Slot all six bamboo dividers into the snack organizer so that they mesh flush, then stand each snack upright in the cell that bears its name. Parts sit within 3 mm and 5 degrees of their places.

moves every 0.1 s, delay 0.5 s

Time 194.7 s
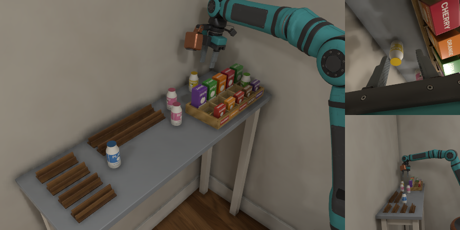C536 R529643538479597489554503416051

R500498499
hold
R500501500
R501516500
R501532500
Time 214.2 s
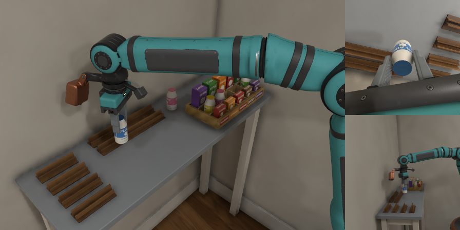C536 R463637432500600500474500404040

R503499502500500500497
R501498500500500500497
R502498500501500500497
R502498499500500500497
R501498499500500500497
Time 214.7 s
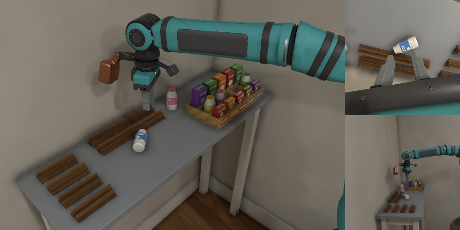C536 R481633447500600500475500403031

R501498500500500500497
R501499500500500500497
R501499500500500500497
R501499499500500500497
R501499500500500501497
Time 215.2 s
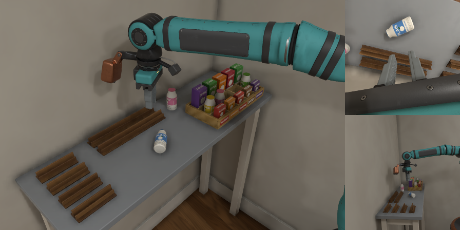C536 R481633448500600500475500403023

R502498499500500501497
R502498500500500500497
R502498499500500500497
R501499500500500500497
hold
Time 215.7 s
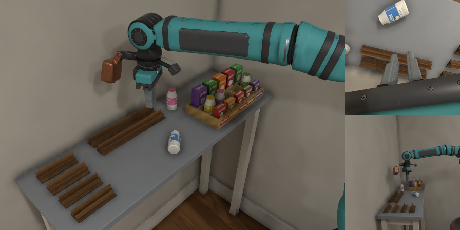C536 R481633448500600500475500403016

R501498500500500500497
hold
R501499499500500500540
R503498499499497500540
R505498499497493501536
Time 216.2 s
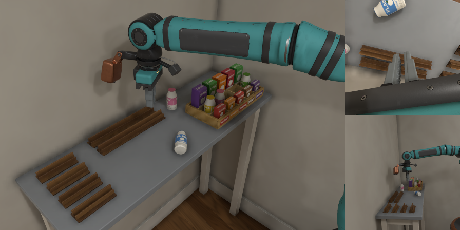C536 R481633448499600500475500403009

R508500499494487501500
R510504499492483502500
R511508498491481502500
R511509498491480502500
R511509497491480503500
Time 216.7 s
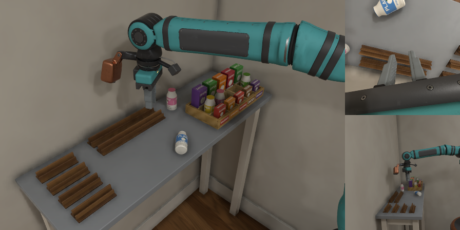C536 R481633447500600499477499403041

R511509498491480504500
R511509498491480505500
R511509498492480505500
R511509498492480505500
R512509498491480505500
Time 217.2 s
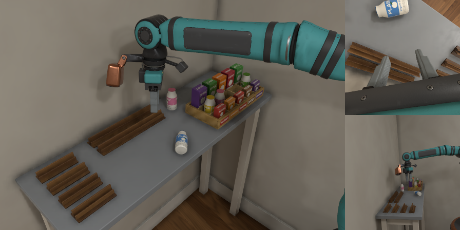C536 R485636447499599487503487401050

R512509498491481506500
R511509499491481507500
R511508498492481508500
R511509498491481508500
R512509498491481508500
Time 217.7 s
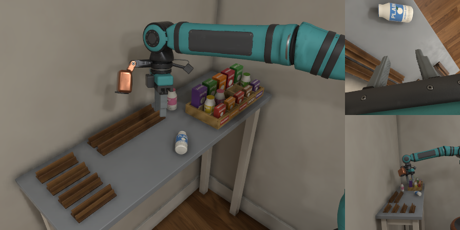C536 R489640446498596474535476409050

R511509499491482509500
R511508498492482510500
R511509498492482510500
R511509498492482510500
R511509498492483511500
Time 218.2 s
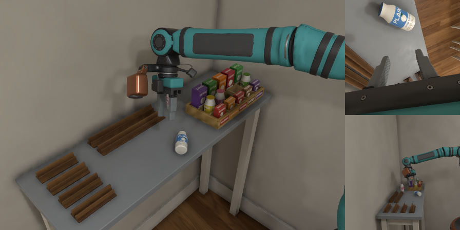C536 R494645446498592460563470428050

R511508498491483511500
R512508499491483512500
R511508499492483512500
R511509499492484513500
R511508498492485513500
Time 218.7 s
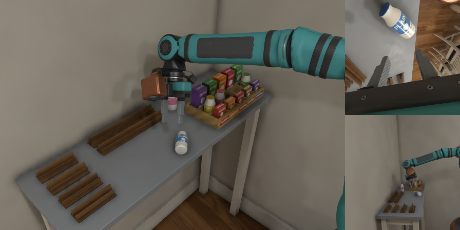C536 R498649445497585448584474453050

R511508498492486513500
R509508498493488511500
R507509499495491508500
R504507500497495505500
hold
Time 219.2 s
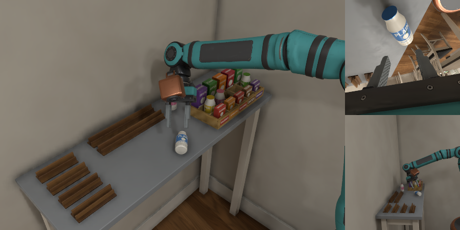C536 R503654444497577436597487479050

hold
hold
R502512499
R502525500501500500500
R501532500
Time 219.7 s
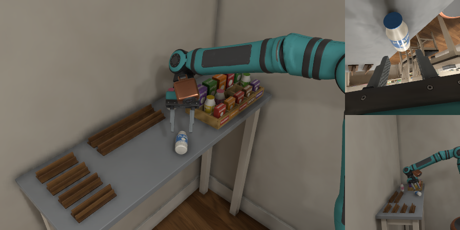C536 R506658444496571429600500495050

R501527500
R501518499
R502509499
R501503500
hold
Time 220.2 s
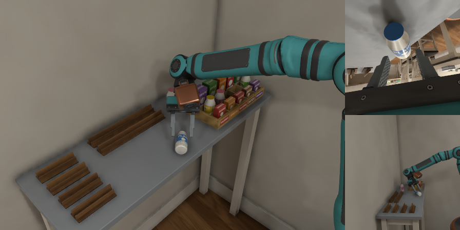C536 R506665444496571429600500495050

hold
R501499500500500500497
hold
R501499499500500500497
R501498499500500500497
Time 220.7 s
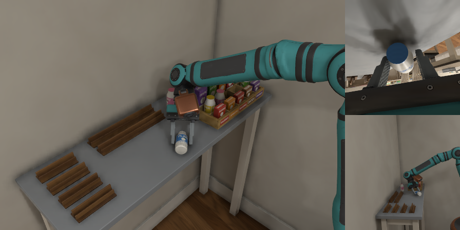C536 R506670444496571430600500495050

R501498499500500500497
R501498500500500500497
R501499500500500500497
R501499500500500500497
hold
R501499500500500500497
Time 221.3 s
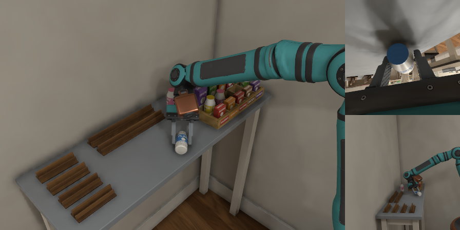C536 R506670444496571430600500495043

hold
R501499500500500500497
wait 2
R501485499503500501500
R500474499506500502500
R499472498512499503500
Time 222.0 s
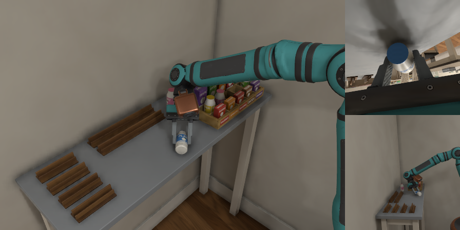C536 R506670444497571430600499495039

R498481498517498504500
R497491498521498504500
R497493498522498505500
R497494498522497504500
R497494499522497504500
R497494499522497504500
R497494499522497504500
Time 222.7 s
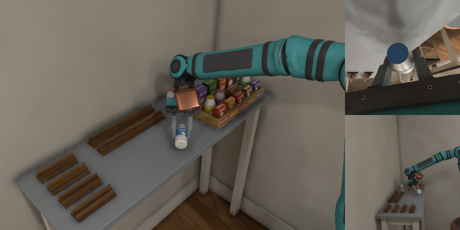C536 R505663444495581441600504496039

R497493499522497503500
R496493499522497503500
R496492499523497503500
R497491499523497503500
R497491499522497502500
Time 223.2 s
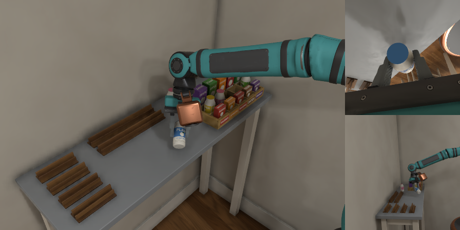C536 R503661443491595472599510503039

R497491499522497502500
R497491499522497501500
R498491499522497501500
R497490499522497501500
R497490499522497501500
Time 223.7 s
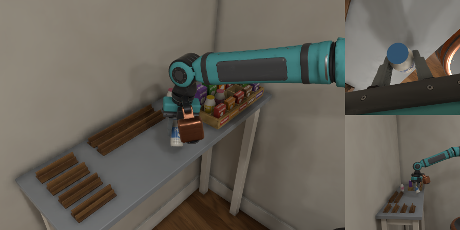C536 R501658443488599505599512512039

R497491498522497501500
R497491498522498500500
R498494498522498500500
R497498498520498500500
R498506498515498500500
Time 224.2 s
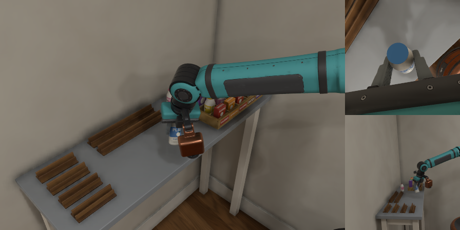C536 R499655443485591537598508520039

R499510498510499500500
R500510499
R501504499
hold
hold
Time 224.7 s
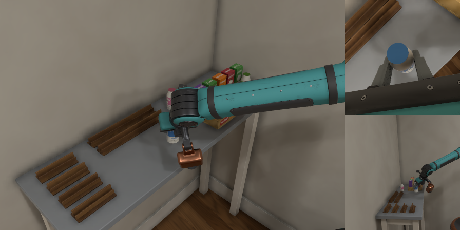C536 R497653442483575564597501525039

hold
hold
hold
R502498500
hold
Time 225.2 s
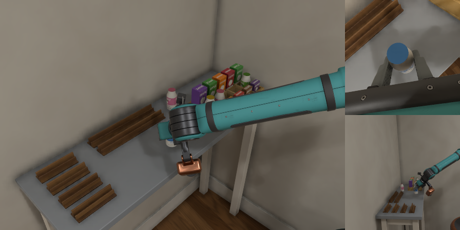C536 R497656442483570569597499525039

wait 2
R501511499
R500523498499499501500
R500524498
R501514498
R502505499
R501502499
hold
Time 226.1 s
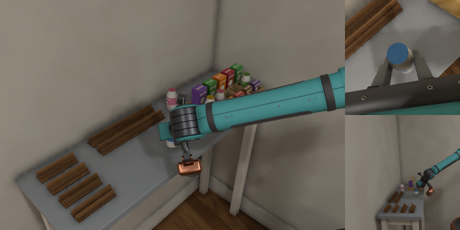C536 R497660442482571569597499526039

R501501500500500500513
hold
hold
hold
hold
hold
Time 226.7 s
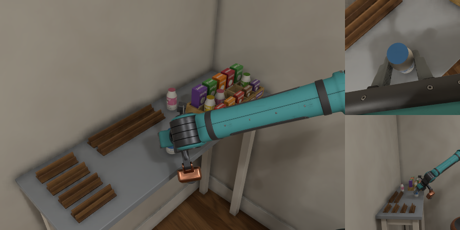C536 R497664441481571568597500526039

R501483500
R501467500498502501500
R501452500494505503500
R502450500490508504500
R502462499486510505500
R502479499484512506497
R501493499483514506500
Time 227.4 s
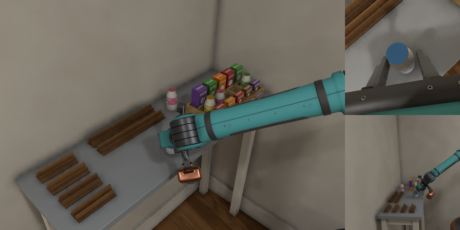C536 R497662442481571568597500526052

R501498499483514505500
R501499499483515505500
R501499499483515504500
R502500499484516503500
R501500498484516502500
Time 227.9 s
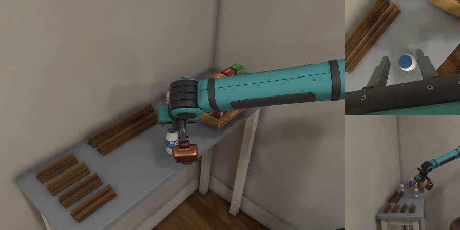C536 R497646441485581556599510511049

R502500498484516502500
R502498498484516501500
R502498498484516501500
R501499498484516500500
R501499498485517499500
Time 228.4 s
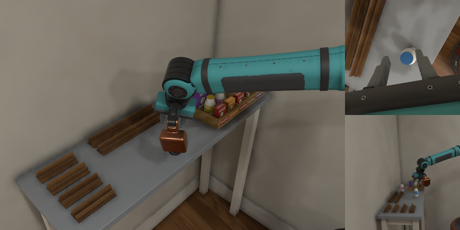C536 R497646441491593536597516484049

R502499499486516498500
R502501499489513498500
R502503499492509498500
R501502499495505499500
R501501499
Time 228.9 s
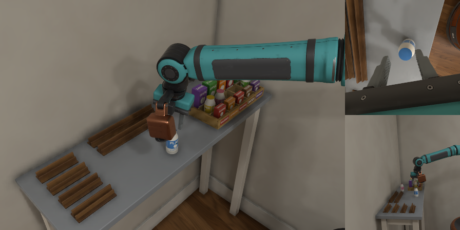C536 R497646440496599514590510457049

hold
hold
hold
R502515499
R502531499501500500500
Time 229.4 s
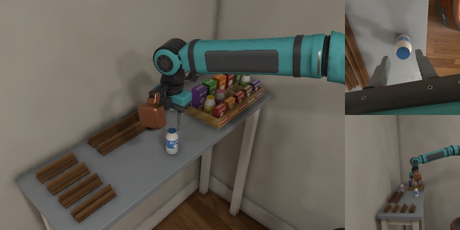C536 R497647440500600500582500442049

R502537499
R502529499501500500497
R502516499
R501507499500500501497
hold
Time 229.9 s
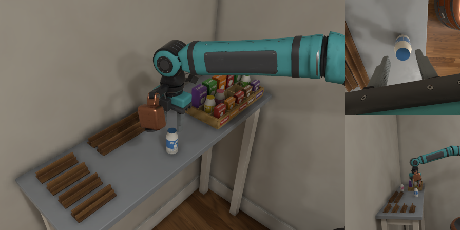C536 R498652440500600500582500442049

R501500500500500500497
hold
R502499500500500500497
hold
R501498499500500500497
